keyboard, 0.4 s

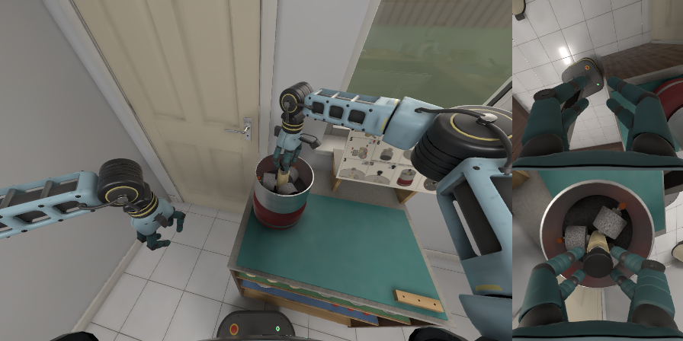R 104 412 427, 0 100 0, -58 0 -82, 35, tips 19 -26 131, 19 26 131, -19 26 131, -19 -26 131. L -244 464 199, 0 100 0, 50 -1 87, 26, tips 18 21 131, 19 -21 131, -19 -21 131, -19 21 131. Base. Camera 1544, 0 73 68, 100 0 0

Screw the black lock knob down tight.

R> r1 q46
